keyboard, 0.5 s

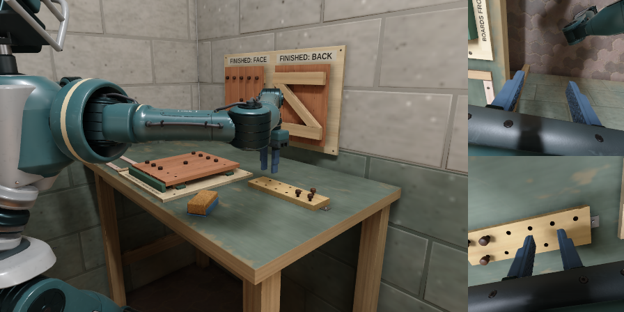R 106 282 919, 0 100 0, -65 0 76, 32. L -509 246 1009, 0 100 1, -83 0 -55, 61. Base. Camera 361, 0 26 97, 100 1 0

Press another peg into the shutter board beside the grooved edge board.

R> d70 f17 s77
